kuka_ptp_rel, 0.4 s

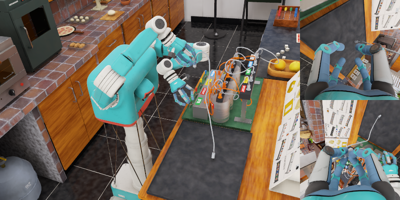R joints 134 65 -77 98 -76 89 97, 444 -163 497, 64 10 -76, -67 56 -49, 5, tips 0 -15 121, 5 0 117, 0 4 116, -14 0 122. L joints 88 24 -65 128 -133 100 136, 377 -38 194, 65 -30 -70, 74 46 50, 36, tips 0 25 123, 25 0 123, 0 -25 123, -25 0 123. Torso joints 454. Base. Camera 774 -1220 1138, -37 72 -59, 92 38 -11

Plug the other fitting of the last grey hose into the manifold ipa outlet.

R: PTP_REL {A1 0.64, A2 -0.84, A3 0.27, A4 -2.30, A5 0.33, A6 1.03, A7 -1.18}
R: GRIP(0.0)
R: SET_ring({ring_x 0.0, ring_y -1.0, ring_z 0.0})
L: PTP_REL {A1 0.47, A2 -3.35, A3 -1.57, A4 -2.93, A5 -2.18, A6 -1.18, A7 -0.37}
L: GRIP(36.5)
